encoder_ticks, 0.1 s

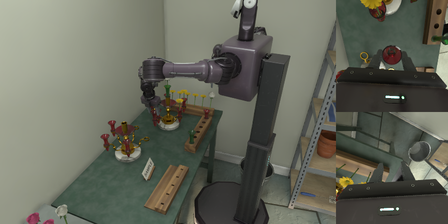R joints 98 84 -122 103 -67 -4 -21, 373 -446 191, 0 0 -100, -78 -62 0, 44. L joints 103 49 -122 101 -55 13 -124, 487 196 244, 1 -26 -97, -100 -7 1, 49. Torso joints 852. Base. Camera -299 1187 984, 49 -71 -51, -83 -56 -3
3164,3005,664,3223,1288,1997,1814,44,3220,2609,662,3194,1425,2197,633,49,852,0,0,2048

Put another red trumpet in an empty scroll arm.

3165,3005,664,3223,1288,1997,1814,44,3229,2560,646,3066,1420,2271,574,43,852,0,0,2048
